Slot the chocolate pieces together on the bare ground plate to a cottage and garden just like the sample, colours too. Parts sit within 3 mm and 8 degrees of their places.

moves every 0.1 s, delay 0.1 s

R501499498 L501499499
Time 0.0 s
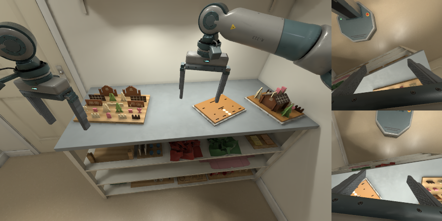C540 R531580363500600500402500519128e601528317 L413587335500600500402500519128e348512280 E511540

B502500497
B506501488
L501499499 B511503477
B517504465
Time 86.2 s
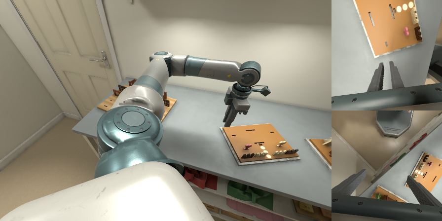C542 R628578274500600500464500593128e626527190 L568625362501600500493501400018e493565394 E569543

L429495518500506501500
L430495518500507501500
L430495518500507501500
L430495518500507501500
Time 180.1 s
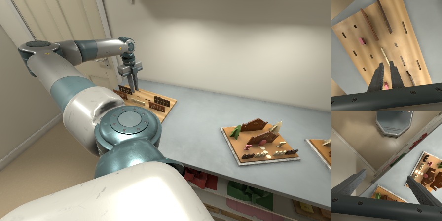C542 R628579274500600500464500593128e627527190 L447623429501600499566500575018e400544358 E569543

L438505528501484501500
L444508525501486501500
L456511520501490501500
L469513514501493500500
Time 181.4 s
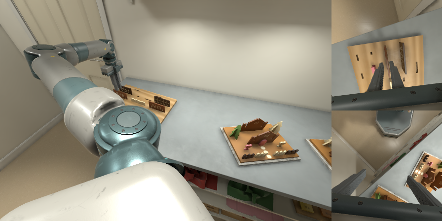C542 R628579274500600500464500593128e627527190 L418629442500600500545500589018e401547359 E569543

L501523500e506513507
L501527500e506514507
L500525499e505511506
L500518499e504507504
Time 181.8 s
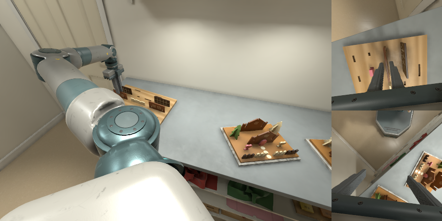C542 R628579274500600500464500593128e627527190 L419637443500600499544501590018e403551361 E569543

L499510498e502506502
hold
hold
hold
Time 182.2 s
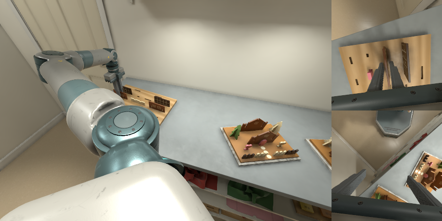C542 R628579273500600500464500593128e627527190 L419641443500600499544500590018e403553362 E569543

L500499499500500500482
hold
L500498499
hold
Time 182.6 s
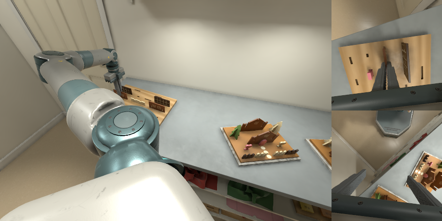C542 R628579274500600500464500593128e627527190 L419641443500600499544501590005e403553362 E569543

hold
L499494499
L499487498
L501476498
L504465496
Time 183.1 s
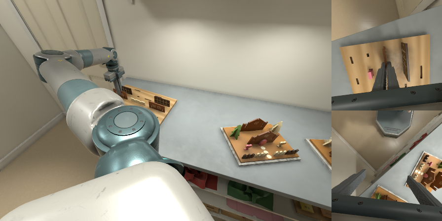C542 R628579274500600500464500593128e627527190 L419639443500600499544501590005e403552361 E569543

L516458491500501500500
L531457484500503500500e495485493
L546463476500505500500
L556471472500506500500
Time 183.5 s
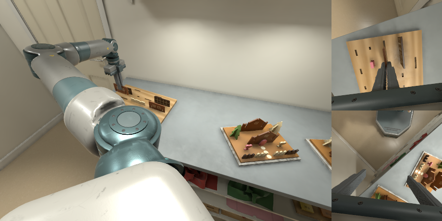C542 R629579273500600500464500593128e627527190 L425626440500600500546500589005e401547359 E569543

L561480469500507500500
L564487468499508499500e504496504
L565491467499509499500e508499509
L566493468499510499500e510500511
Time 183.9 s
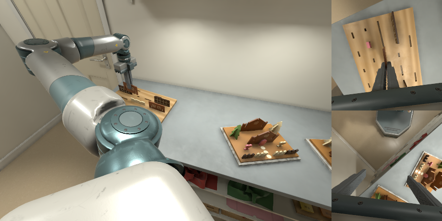C542 R628579274500600500464500593128e627527190 L445620431499600500552500585005e400543358 E569543

L566493467499510499500e513500514
L565493467500511499500e516502517
L565493467500511499500e520502520
L565493467500512499500e522504522
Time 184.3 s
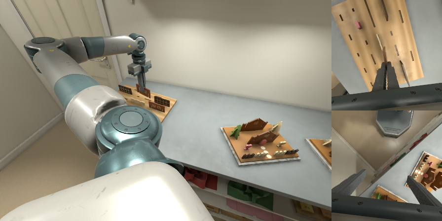C542 R628579274500600500464500593128e627527190 L467618420500600500562500578005e404543362 E569543

L565493468499512499500e526506525
L565493468499512499500e531508528
L564493468499512500500
L565493467500512500500
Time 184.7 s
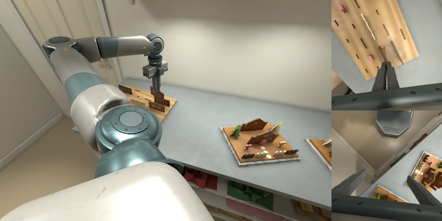C542 R628579274500600500464500593128e627527190 L488616410500600500572500569005e411544369 E569543

L564493467500513500500
L565493467500513499500
L565493467500513499500
L565492467500513499500
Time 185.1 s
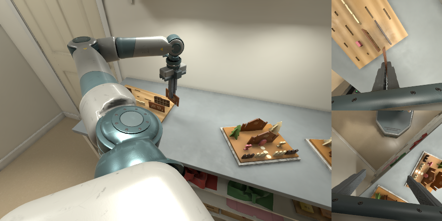C542 R628579274500600500464500593128e627527190 L509614400500600500581500558005e424547379 E569543

L565492468500513499500
L564492468499512500500
L564493468500512500500
L564493468500512500500
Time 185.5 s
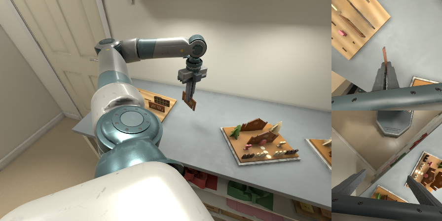C542 R628579274500600500464500593128e627527190 L531612390500600499589500546005e443551388 E569543

L565493467500512499500
L565492467500512499500
L565492467500511499500e574508508
L564493468500511500500
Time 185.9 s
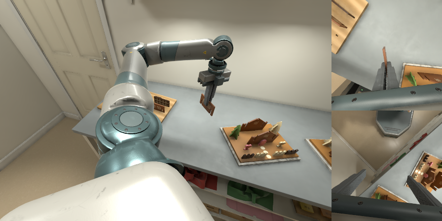C542 R628579274500600500464500593128e627527190 L552610380500600499594500533005e466556394 E569543

L564493468500510500500
L565492468500510499500
L565492467501509499500
L565493467501509499500
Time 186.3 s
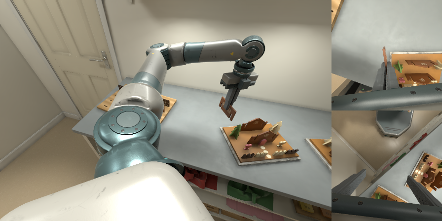C542 R628578274500600500464500593128e626527190 L573608370500600499597500522005e490557394 E569543

L564496467501508499500
L564500468500507499500
L553509473500505499500
L537521480
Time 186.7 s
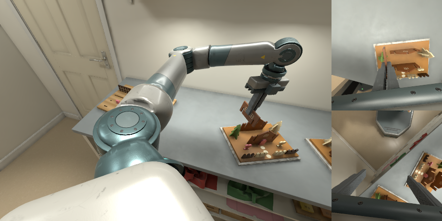C542 R628578274500600500464500593128e626527190 L594607360500600499599500513005e514558390 E569543

L520527489500502499500
L508526494
L502518498
hold
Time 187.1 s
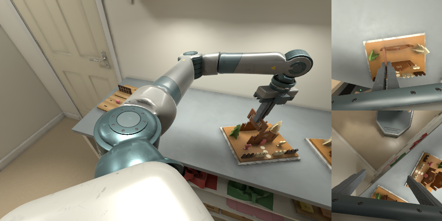C542 R627578274500600500464500593128e626527190 L602615357500600499599500511005e523562386 E569543

hold
hold
hold
hold
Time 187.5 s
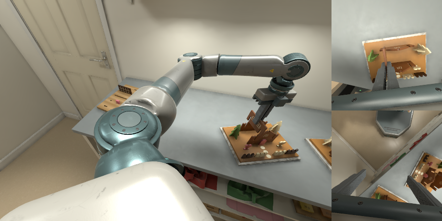C542 R627578274500600500464500593128e626527190 L602617357501600499599500511005e523563386 E569543

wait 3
L499499499
L499501499
L499503499
L499505499
L499505499
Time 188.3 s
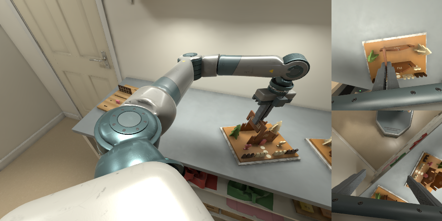C542 R627578274500600500464500593128e626527190 L602618357501600499599500511005e522563386 E569543

L499506499
L499506498
L499506498
L499506498
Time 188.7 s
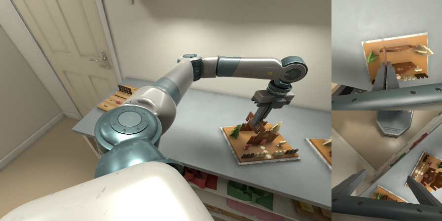C542 R627578274500600500464500593128e626527190 L602620357501600499599500511005e522564386 E569543

L500506499
L500506499e502501499
L500506499e502501499
L499506498e502501499
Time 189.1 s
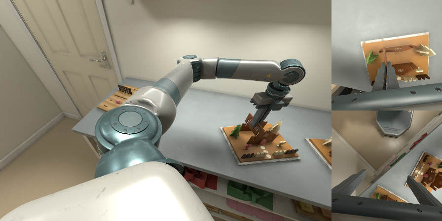C542 R627578274500600500464500593128e626527190 L602622357500600499599500511005e522565386 E569543

L499506498
L499506498
L498506499
L498506499
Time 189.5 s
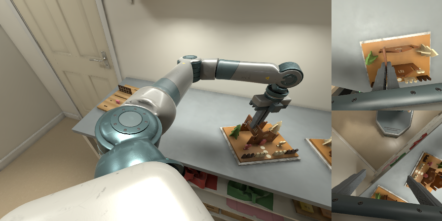C542 R627578274500600500464500593128e626527190 L602625357500600499599500511005e522566386 E569543

L499506499
L500505499
L501505499
L501504499
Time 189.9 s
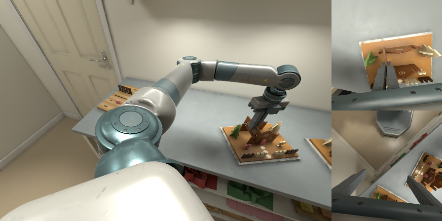C542 R627578274500600500464500593128e626527190 L602627357501600499599500511005e521567386 E569543

L500505498
L499505498
L499506498
L499506499
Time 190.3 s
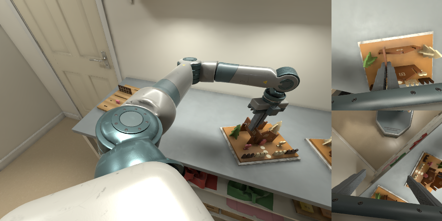C542 R627578274500600500464500593128e626527190 L602629357500600499599500511005e522568386 E569543

L499506499
L499506499
L499506499
L499506499
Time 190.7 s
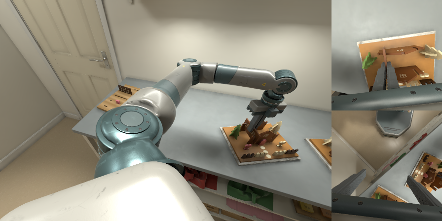C542 R627578274500600500464500593128e626527190 L602632357500600499599500511005e521569386 E569543

L499506499
L499506498
L499506498
L500506498
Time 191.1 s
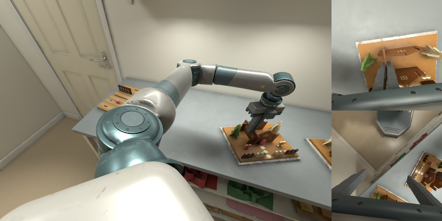C542 R627578274500600500464500593128e626527190 L602634357500600499599500511005e521570385 E569543

L500506499
L500505499
L499502499
hold
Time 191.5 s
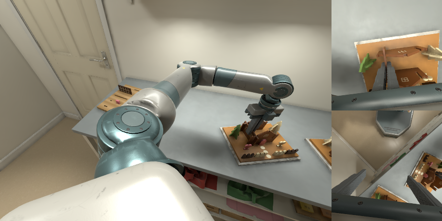C542 R627578274500600500464500593128e626527190 L602637357500600499599500511005e521571385 E569543

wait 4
L499500499
hold
hold
L499500499500500500513
hold
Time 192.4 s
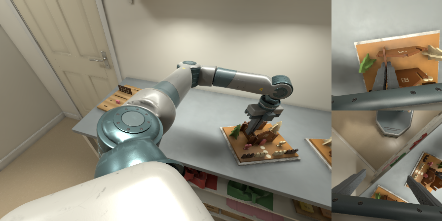C542 R628578274500600500464500593128e626527190 L602637357501600499599499511005e521571385 E569543

hold
hold
L499496498
L499486498
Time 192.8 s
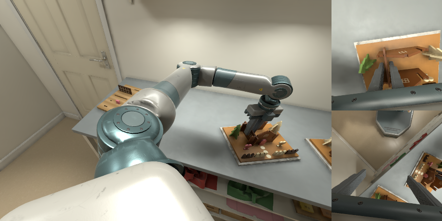C542 R627578274500600500464500593128e626527190 L602637357501600499599500511018e521571385 E569543

L499474499
L499459499
L494449501500499500500
L479450508500497500500
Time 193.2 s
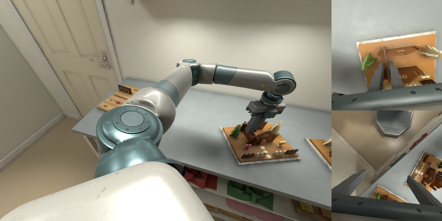C542 R627578274500600500464500593128e626527190 L602631357501600499599499511018e521569386 E569543

L461459516500494500500
L445474523500491500500
L436487527500488501500
L432496528500486501500
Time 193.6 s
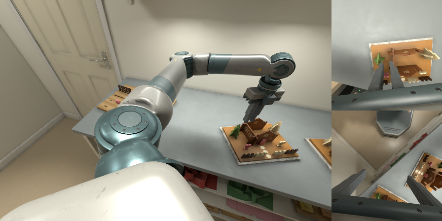C542 R627578274500600500464500593128e626527190 L592617361501600499599499516018e511563390 E569543

L432502528500485501500
L432504528500484501500
L433504528500482501500
L432504528500481501500
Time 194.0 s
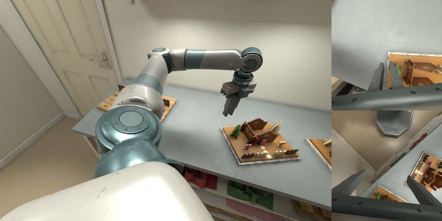C542 R628578274500600500464500593128e626527190 L570617371501600500595499532018e489561394 E569543

L432503529500481501500
L432504529500481500500
L432503529500480500500
L432504528500480501500
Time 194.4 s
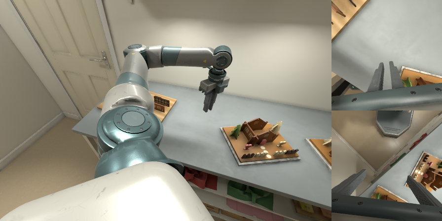C542 R628578274500600500464500593128e626527190 L548619381501600500586499552018e464557394 E569543

L432504528500480501500
L432504528500481501500
L432504529500481500500e439483474
L432503529500482500500
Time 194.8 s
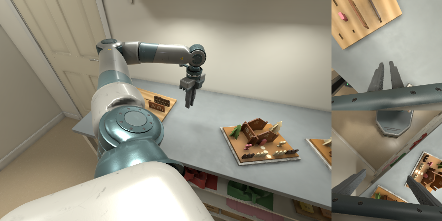C542 R628578274500600500464500593128e627527190 L526621390501600500572500570018e441550387 E569543

L432504529500483500500
L432504528500484501500
L433505528500485501500
L438508526501488501500
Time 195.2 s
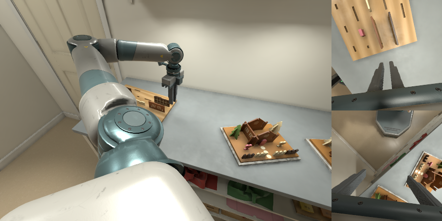C542 R628578274500600500464500593128e627527190 L505622400501600499556500583018e423545377 E569543

L446511522501491500500
L460514516501494500500e482497485
L474514510
L487510505
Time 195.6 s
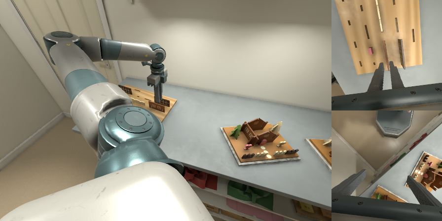C542 R628578274500600500464500593128e627527190 L486626408501600500546500589018e412541369 E569543

L494505502
hold
hold
L499499498500499500500
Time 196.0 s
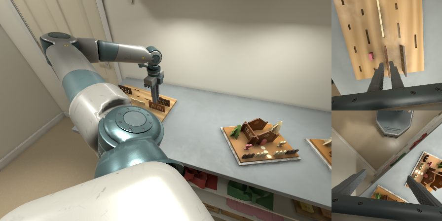C542 R628578274500600500464500593128e627527190 L483629410500600500545500589018e411541368 E569543

hold
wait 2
L500498499
L500500499
L501506500
